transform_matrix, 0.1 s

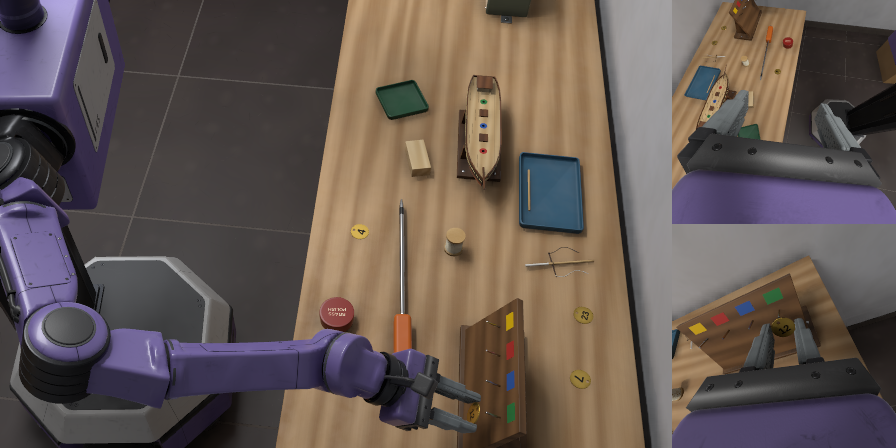R 676 -489 103, 84 -9 -53, -22 -96 -18, 31. L 493 201 328, 5 -78 -63, -99 6 -16, 94. Base. Camera 485 -959 1170, 1 60 -80, 100 -1 1
right matrix: 0.494 -0.222 0.841 0.676 -0.271 -0.958 -0.094 -0.489 0.826 -0.181 -0.533 0.103; gripper: 0.031
left matrix: -0.160 -0.986 0.052 0.493 -0.628 0.062 -0.776 0.201 0.762 -0.157 -0.629 0.328; gripper: 0.094
base: 0.000 0.000 0.000

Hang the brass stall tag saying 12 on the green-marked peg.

right matrix: 0.495 -0.225 0.839 0.679 -0.271 -0.958 -0.097 -0.490 0.825 -0.180 -0.535 0.102; gripper: 0.027
left matrix: -0.161 -0.986 0.052 0.492 -0.628 0.062 -0.776 0.201 0.762 -0.157 -0.628 0.329
